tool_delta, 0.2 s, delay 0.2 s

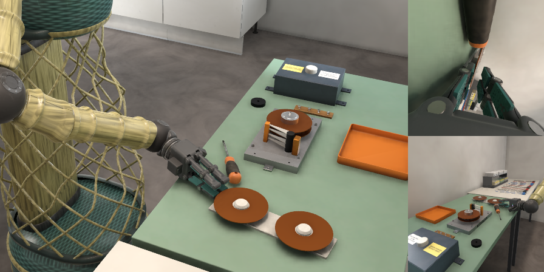R 55 848 1091, 69 15 -71, 9 -99 -11, 18. Camera 1701, 2 54 84, 100 -3 0

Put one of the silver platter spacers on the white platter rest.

R509523476517533518510
